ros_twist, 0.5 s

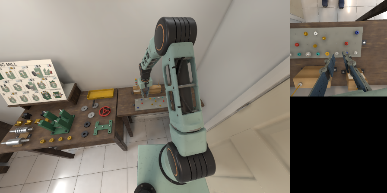R 522 125 84, 1 0 -100, -34 94 0, 27. Base. Camera -5 134 734, 62 -1 -79, -2 -100 0

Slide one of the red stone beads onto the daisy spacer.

twist: {linear: {x: -0.054, y: 0.049, z: -0.052}, angular: {x: 0.00, y: 0.00, z: 0.00}}
gripper: {position: 0.027}
cmd_vel: {linear: {x: 0.000, y: 0.000}, angular: {z: 0.000}}
